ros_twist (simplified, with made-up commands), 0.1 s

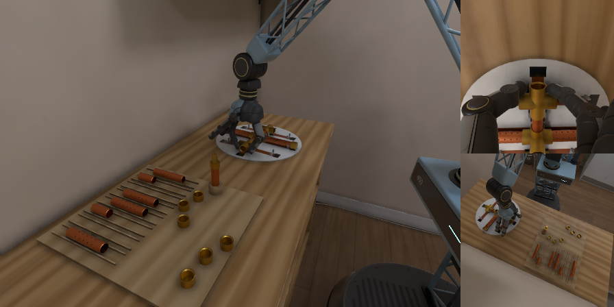R 685 -175 31, 4 0 -100, 96 -29 3, 32, tips 0 -29 176, 30 125 157, 0 26 178, -30 120 161. Base. Camera 498 631 437, 25 -85 -47, -96 -29 1

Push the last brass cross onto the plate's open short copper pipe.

twist: {linear: {x: -0.007, y: -0.026, z: 0.004}, angular: {x: 0.00, y: 0.00, z: 0.00}}
gripper: {position: 0.033}
thumb: {thumb_x: 0.000, thumb_y: 0.000, thumb_z: 0.000}
index: {index_x: 0.000, index_y: 0.000, index_z: 0.000}
middle: {middle_x: 0.000, middle_y: 0.000, middle_z: 0.000}
ring: {ring_x: 0.000, ring_y: -0.013, ring_z: 0.011}
cmd_vel: {linear: {x: 0.000, y: 0.000}, angular: {z: 0.00}}
